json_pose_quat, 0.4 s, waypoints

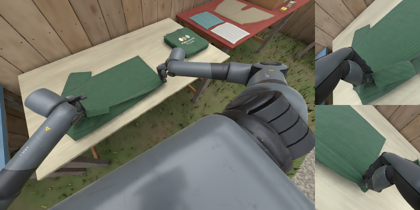R 552 -327 866, -14 -2 -99, 98 16 -14, 0, tips 16 36 124, 24 53 126, 6 53 126, -13 47 121. L 503 168 945, -14 -1 -99, -98 -12 14, 0, tips 15 -37 124, 24 -50 125, 6 -51 125, -13 -47 121. Base. Camera 107 -33 1450, 42 -24 -87, -50 -87 0
{"right": {"position": [0.552, -0.327, 0.866], "rotation": [0.046, -0.648, -0.759, 0.052], "gripper": 0.000, "thumb": [0.016, 0.036, 0.124], "index": [0.024, 0.053, 0.126], "middle": [0.006, 0.053, 0.126], "ring": [-0.013, 0.047, 0.121]}, "left": {"position": [0.503, 0.168, 0.945], "rotation": [0.051, 0.746, -0.662, -0.049], "gripper": 0.000, "thumb": [0.015, -0.037, 0.124], "index": [0.024, -0.050, 0.125], "middle": [0.006, -0.051, 0.125], "ring": [-0.013, -0.047, 0.121]}, "base": [0.000, 0.000, 0.000]}

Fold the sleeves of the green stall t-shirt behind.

{"right": {"position": [0.566, -0.326, 0.861], "rotation": [0.056, -0.647, -0.757, 0.065], "thumb": [0.021, 0.074, 0.107], "index": [0.022, 0.029, 0.114], "middle": [0.006, 0.041, 0.119], "ring": [-0.012, 0.047, 0.120]}, "left": {"position": [0.559, 0.174, 0.929], "rotation": [0.062, 0.745, -0.662, -0.057], "thumb": [0.021, -0.074, 0.106], "index": [0.022, -0.028, 0.114], "middle": [0.006, -0.040, 0.119], "ring": [-0.012, -0.048, 0.121]}}
